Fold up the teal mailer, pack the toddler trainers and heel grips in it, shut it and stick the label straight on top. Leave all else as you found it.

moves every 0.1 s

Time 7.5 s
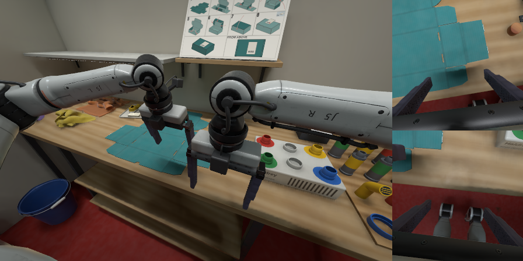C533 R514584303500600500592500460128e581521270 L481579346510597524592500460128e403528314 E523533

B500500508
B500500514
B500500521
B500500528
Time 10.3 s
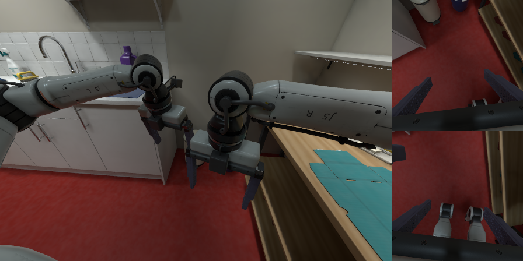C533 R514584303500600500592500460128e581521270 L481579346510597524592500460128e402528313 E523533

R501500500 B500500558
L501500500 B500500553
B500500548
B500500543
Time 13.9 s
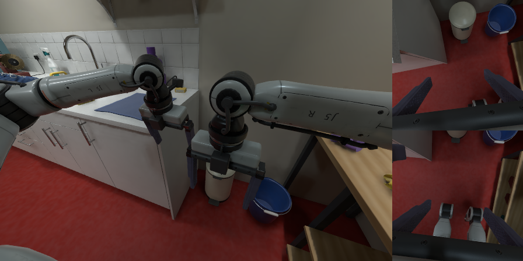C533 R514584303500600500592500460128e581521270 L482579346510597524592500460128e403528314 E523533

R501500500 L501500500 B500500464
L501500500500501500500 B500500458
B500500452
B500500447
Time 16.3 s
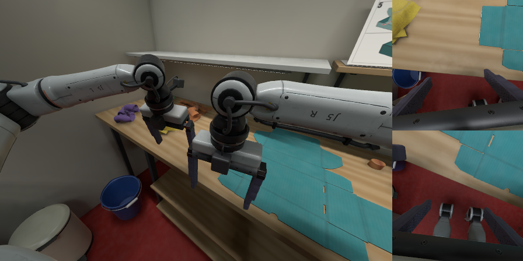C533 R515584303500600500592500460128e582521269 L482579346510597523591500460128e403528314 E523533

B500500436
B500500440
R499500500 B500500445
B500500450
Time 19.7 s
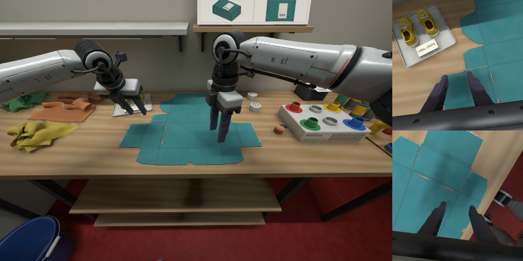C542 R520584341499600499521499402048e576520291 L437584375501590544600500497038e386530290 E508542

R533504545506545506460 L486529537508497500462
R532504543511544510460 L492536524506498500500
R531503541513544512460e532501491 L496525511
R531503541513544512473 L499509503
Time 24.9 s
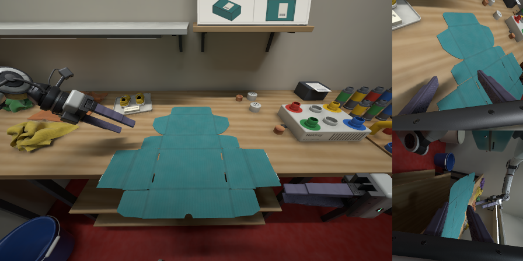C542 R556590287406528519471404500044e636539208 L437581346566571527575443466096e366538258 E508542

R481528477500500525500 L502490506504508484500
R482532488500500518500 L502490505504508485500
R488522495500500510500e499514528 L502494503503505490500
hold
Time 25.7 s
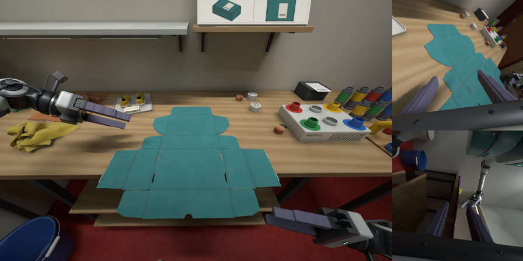C542 R548602281402500521500400500044e636546221 L438577348581554523558431456096e366539260 E508542

R461499503500508500500
R452500504500511500500
R451500505500511500500
R452500506500511499500
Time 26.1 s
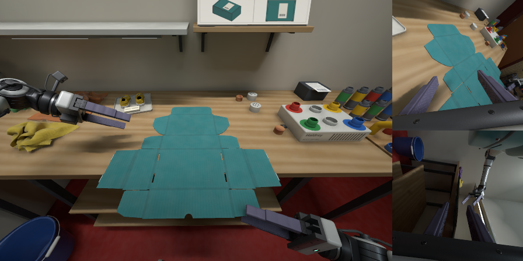C542 R529602282406499534501400500044e635551224 L438577348581554523558431456096e366539260 E508542

R455500505500510499500
R472500502500506499500
R491501500
hold
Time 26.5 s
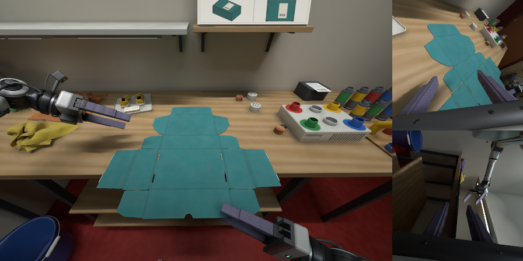C542 R516602283410500543500400500044e633559227 L438577348581554523558431456096e366539260 E508542

R501500500500500500460
R500500500500500500460
R500500500500500500460
hold
R500500501500500500477
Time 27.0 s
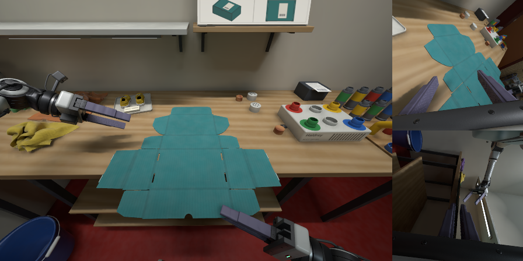C542 R517602283410500543500400500002e633559227 L438577348581554523558431456096e366539260 E508542

hold
R500501500501500500500
R500508500508500500500e497507507
R500515501515500500500e493516512
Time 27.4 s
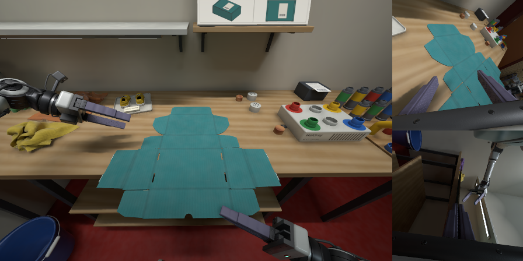C542 R517602284410499543500400498003e632560229 L438577348581554523558431456096e366539260 E508542

R500518502518500500500
R500518503518500500500
R500517505518500500500
R499517506518500500500
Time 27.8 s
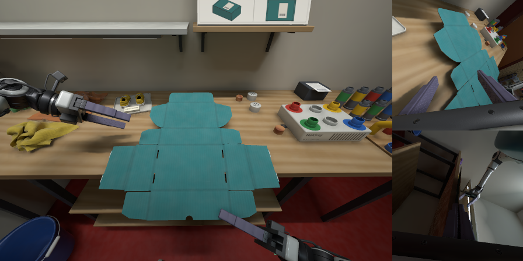C542 R517611285410485540500406466003e627570234 L438577348581554523558431456096e366539260 E508542

R499517507518500500500
R499515507516500500500
R500509505510500500500
hold
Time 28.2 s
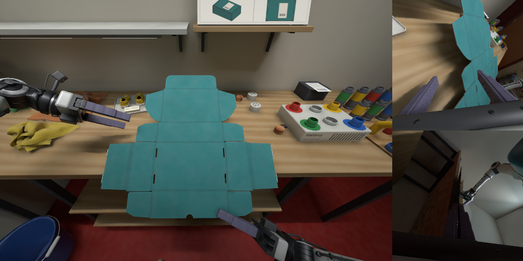C542 R517617287410476536501416445003e622578237 L438577348581554523558431456096e366539260 E508542

hold
hold
L523501500499502499497e502499509
L546501499498505497488e507499519
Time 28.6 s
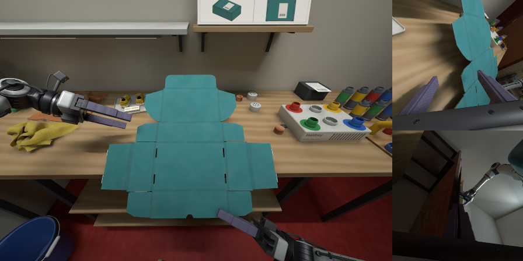C542 R517617288410476536500416445003e622578238 L441577348582553522557431456096e367539261 E508542

L553501499498508493500e511502526
L548502498498511489472
L541502499499515484500
L537501499499517480482
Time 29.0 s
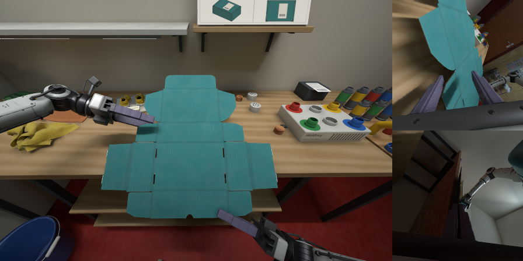C542 R517617288410476536500416445003e622578238 L463578348592539505536422449068e373542275 E508542

L535501499500517477500
L532500499500516478460
L518500500500510486460
L506500500500503495471
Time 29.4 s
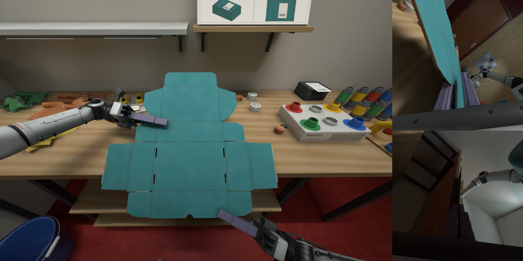C542 R517617287410476536500416446003e622578237 L475578347598511483500416446010e387553288 E508542

hold
hold
hold
hold
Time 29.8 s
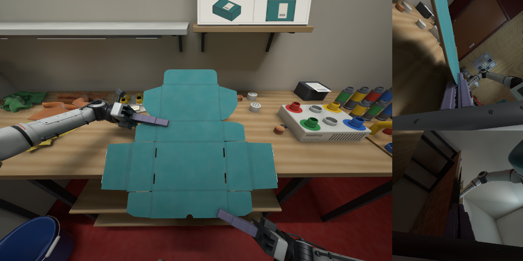C542 R517617288410476536500416446003e622578238 L475578347598511484500416446003e387554288 E508542

hold
hold
hold
R500492497487500500500 L500502501506500501500
R500484493475500500500e519473489 L500503501512500501500
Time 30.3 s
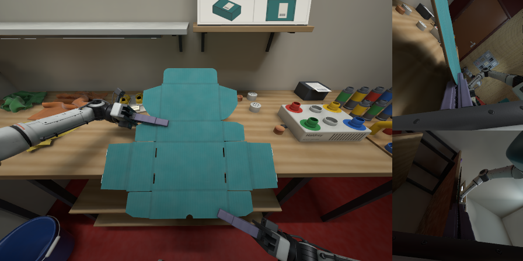C542 R517615286410481539501410457003e623576236 L475578348598512485501419441003e386554288 E508542

R500480492470500499500e520467487 L500505500513500500500
R500480494470500500500e518468486 L500506500513500501500
R500479496470500500500 L501506499514500501500
R500479498470500500500 L501506498514501501500
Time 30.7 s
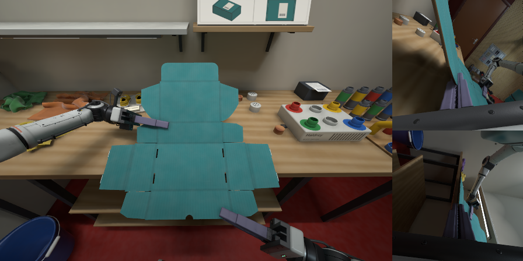C542 R517605284409501542500400501003e631561230 L475580348598515488501432427003e385554287 E508542

R499480501470501500500 L500506497512501501500
R499483503470501500500 L501504496511501501500
R500485505472501499500 L501503496509500501500
R500486506475500499500 L501504496508500501500
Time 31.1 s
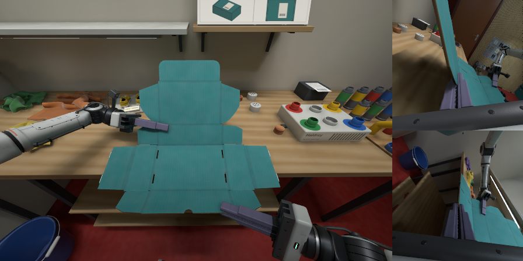C542 R517598285410519538500410543003e635550227 L475582346598517490501443418003e383555285 E508542

R499487507477500500500 L501504497507500501500
R499489508477500499500 L501503497507501501500
R499489508478500499500e498470520 L502503496507501500500
R499490509477500499500e494465524 L501504496507500500500
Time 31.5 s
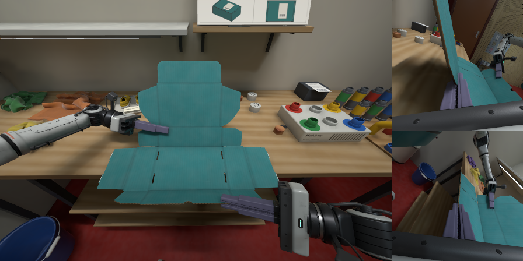C542 R516593287410530530500429571003e635538233 L475584345598518491501452412003e382555283 E508542

R499490511474500499500e490458530 L501504495508500501500e495498495
R500490513472500499500e486459530 L501504495508500501500
R500492515471500499500e483463530 L502503495509500500500
R500495516470500499500e480469531 L502502494509500500500
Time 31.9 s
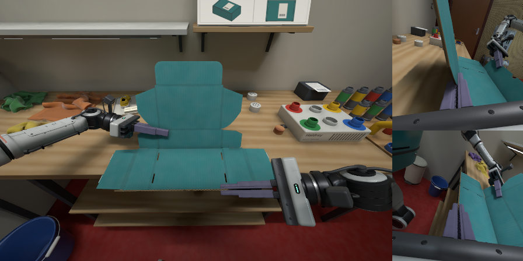C542 R517588293410541515499464593003e630521245 L475585344598519494501464407003e380555281 E508542

R499496516470500499500e478475532 L502500494509500501500
R499498516470500499500e479485531 L502499494510500501500
R499500516470500499500e481497530 L501499494510500501500
R499503516470500499500e483506529 L501499494510500501500
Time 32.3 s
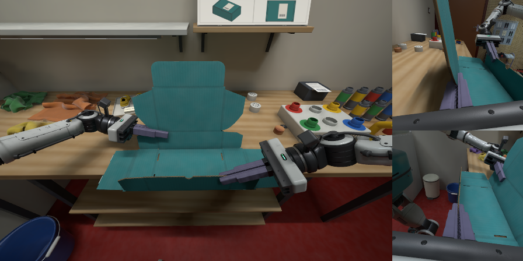C542 R517587299410543495499510600003e621515257 L475585341598520497501478402003e378555277 E508542

R499504516470500499500e483513529 L501499494510501501500
R499506515470500499500e484520528 L501500494510500501500
R498508514470500499500e485525526 L501500494510500501500
R498508511475500499500e488524520 L501500495509500501500
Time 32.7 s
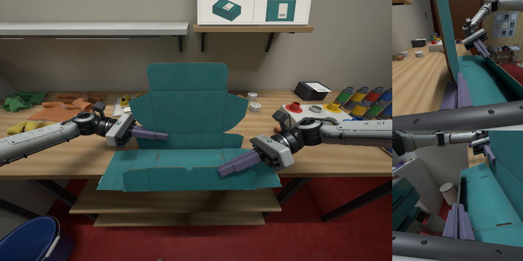C542 R517589306410537476499552586003e615522269 L475584338598520500501492400003e375554274 E508542

R498505506487500499500
hold
L501500500
L501500500500500501500
hold
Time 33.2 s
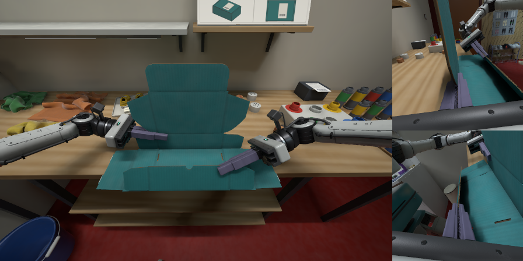C542 R517590306410536474499557582003e613525271 L475584338598520500501495400003e375554273 E508542

hold
R499501500500500500533
hold
hold
hold
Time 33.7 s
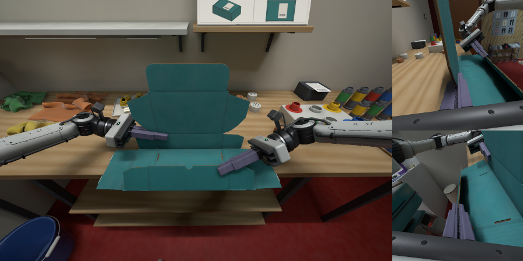C542 R516590306410536474499557582013e613526271 L475584338598520500501495400003e375554273 E508542

hold
hold
hold
hold
R500500498505500500500
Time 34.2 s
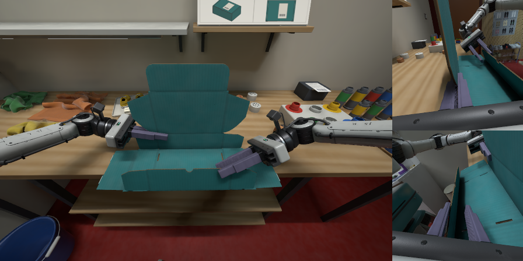C542 R516590306410536475499556583036e613526271 L475584338598520500501494400003e375554273 E508542

R501499493515500500500e517505483
R501497489522500500500e526509472
R501495489525500500500e525505469
R505496492524500500500
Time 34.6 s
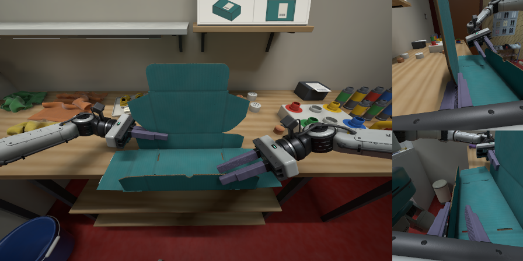C542 R517588302410542488499526596036e622527261 L475584338598520500501494400003e375554273 E508542

R516498498521500499500
R527501504518500497500
R533504507516500497500
R535505508515499497500
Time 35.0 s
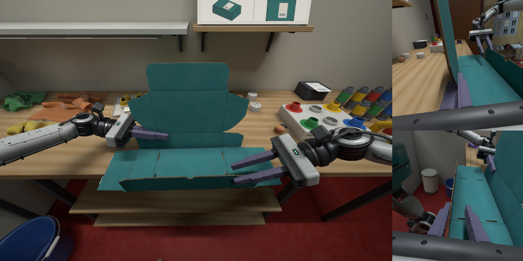C542 R529589303412547500500499600036e629528249 L475584338598520502503494400003e374554273 E508542

R536505509515499496500
R523500511512500497500
R497492516
R476489516501500499500
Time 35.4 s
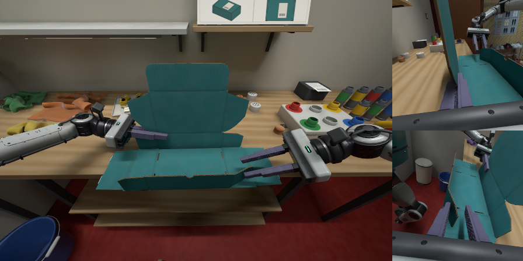C542 R533588309414550506499485599036e631529244 L475584338598520501502494400003e374553273 E508542

R465491510
R463495501
R463501491
R468508483
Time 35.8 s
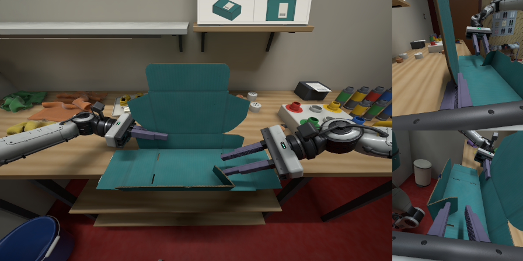C542 R518586308414551506498485599036e626526253 L475584338598520499500494400003e375554274 E508542

R474513477
R482513479
R492507489
R507499501500500500465
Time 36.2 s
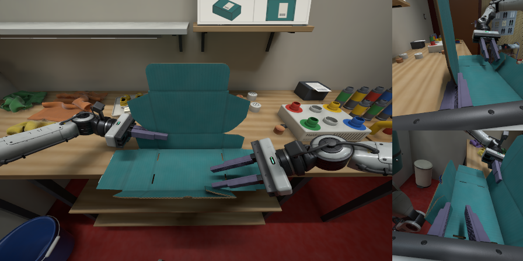C542 R512591301414550506499485599035e625526256 L475584338598520499500494400003e375554274 E508542

R526491514
R543490515e512500477
R554496504e516503466
R549501500506494499500
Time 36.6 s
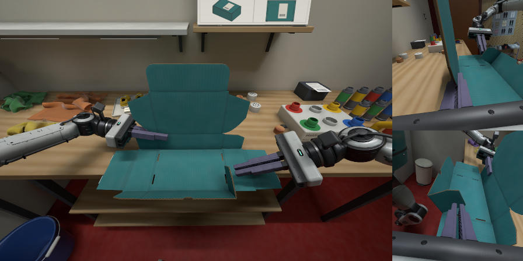C542 R531588305414550506498484599000e630527246 L475584338598520499501494400003e375554274 E508542

R531501509519482497500
R518499520530473494500
R514497526536472493500
R515496528539472494500
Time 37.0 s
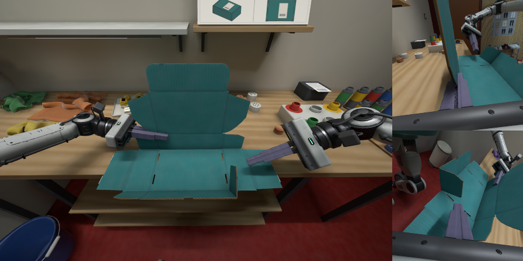C542 R540587314417556499461444573000e629529249 L475584338598520500501494400003e375554274 E508542

R516497528540472494500
R515498527539472494500e492500515
R511498524539471495500e492501515
R507497522538469496500e492504514
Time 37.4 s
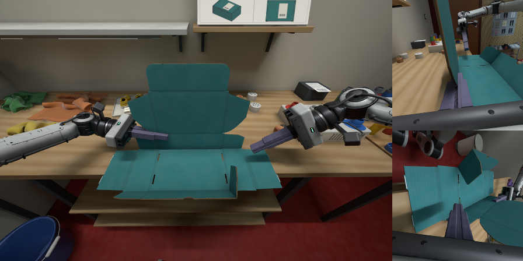C542 R546586325423564499437423508000e626531256 L475584338598520500501494400003e375554274 E508542

R507498521537469497500e491504515
R506498521537469497500
R506498521537468496500
R505499521536467497500
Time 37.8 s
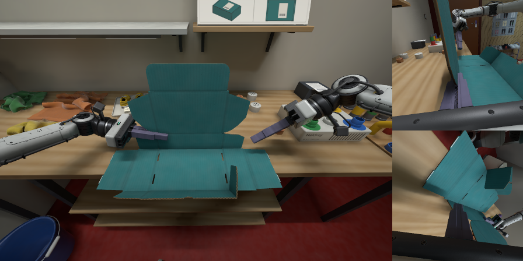C542 R549585333426568499443438446000e621532263 L475584338598520500501494400003e375554274 E508542

R502501520536467498500
R498503519536467499500
R496505519536466500500
R488510515530471501500
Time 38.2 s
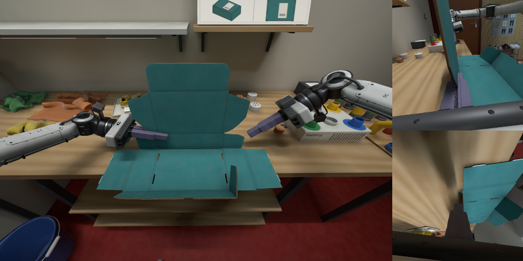C542 R548586342428569499489487402000e616537269 L475584338598520500501494400003e375554274 E508542

R473519505519482503500e491511509
R469519491510491504500e501509498
R482509475504497503500e515507483
R492500466501500505500e523507473
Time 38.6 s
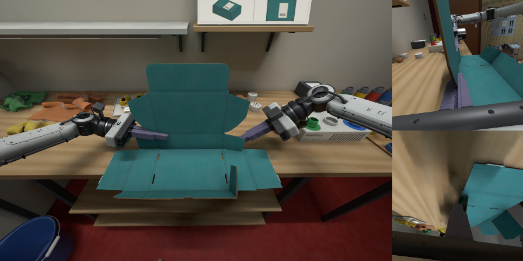C542 R538592336425566500501501400000e616542269 L475584338598520499500494400003e375554273 E508542

R487497465500500511500e521509473
R477498471499500515500e513515481
R469499479499500516500
R464499490499499517500
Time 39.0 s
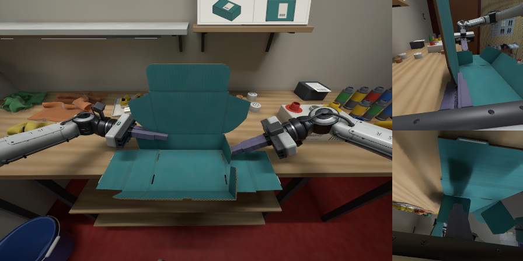C542 R527592325412548500501500400000e622547260 L475584338598520499500494400003e375554274 E508542

R462500501500499518500
R465501512500500515500
R470502522500500508500
R478501523500500503500
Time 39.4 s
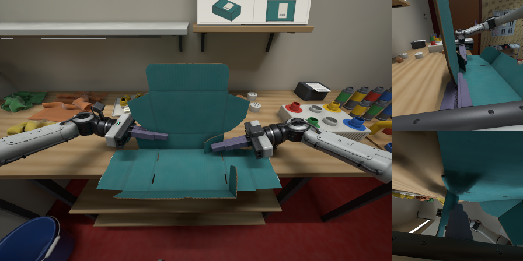C542 R513592331405531499502500400000e615558267 L475584338598520500501494400003e375554274 E508542

R489500513
R507500496500501499500
R527498477500501495500
R544499474500500489500e531476471
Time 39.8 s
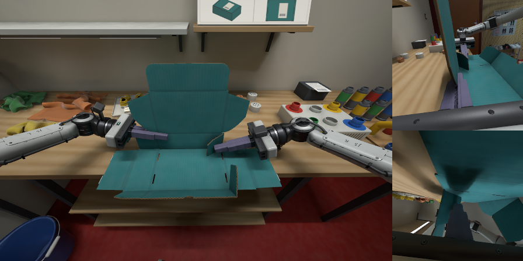C542 R516592329406534499501500400000e617557265 L475584338598520500501494400003e375554273 E508542

R554500490500500481500e522466482
R547500504500500481500e510471494
R525500505500500489500
R507501501
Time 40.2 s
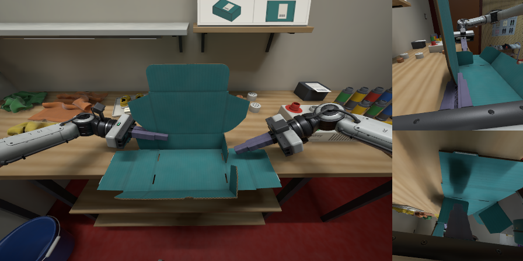C542 R534592327416554500500500400000e623546260 L475585338598520500501494400003e375554273 E508542

hold
hold
hold
hold
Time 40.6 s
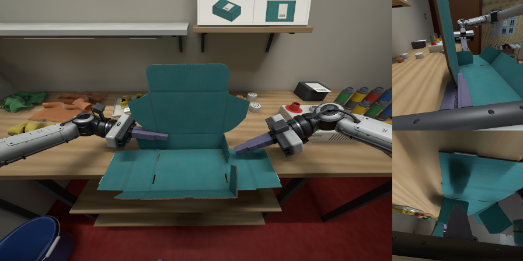C542 R534592327416554500501500400000e623546260 L475585338598520500501494400003e375554273 E508542

R510499484501506506500
R520498468503513512500
R525497461503516514500
R523497462503515514500
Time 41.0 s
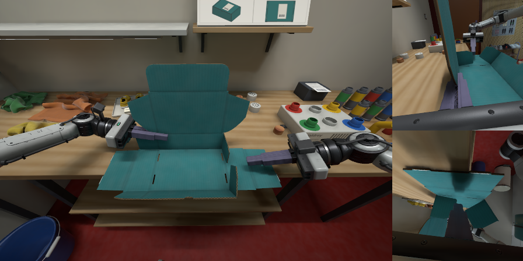C542 R542591314410539518482503402000e632548239 L475585338598520500501494400003e375554273 E508542

R522499462503515514500
R521501460503515515500
R519503459503514515500
R518507461503513513500
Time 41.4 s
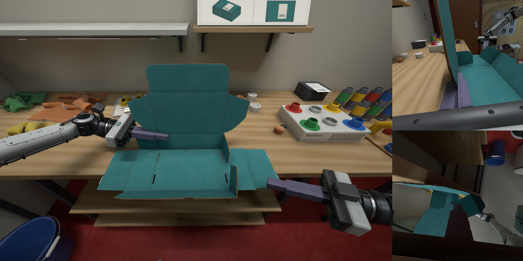C542 R551592296410519540459500409000e636542212 L475585338598520500501494400003e375554273 E508542

R516520466502509508500
R514534473
R511538490
R508533508
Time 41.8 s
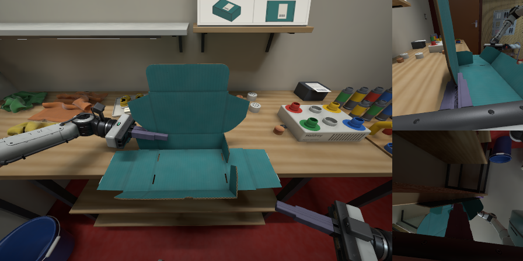C542 R557604287412514546454500411000e636541208 L475585338598520500501494400003e375554273 E508542

R505519527
R503504538
R501487535499500497500
R498474525498500495500
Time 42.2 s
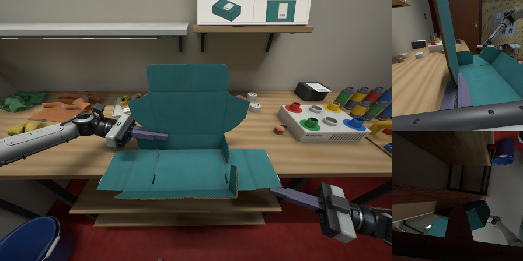C542 R558605302412516545455500411000e636548216 L475585338598520500501494400003e375554273 E508542

R493468513498500494500
R487467506497500494500
R482472509498498496500
R478479517499495497510
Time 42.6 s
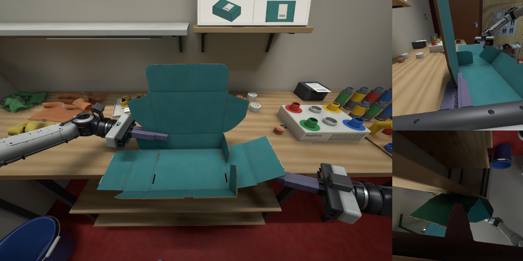C542 R553593306413524543456500410000e636543214 L475585338598520500502494400003e375554273 E508542

R475486523500491498507e499509534
R473490523503488498522e496511543
R470495518508483498500
R469499509511480497540
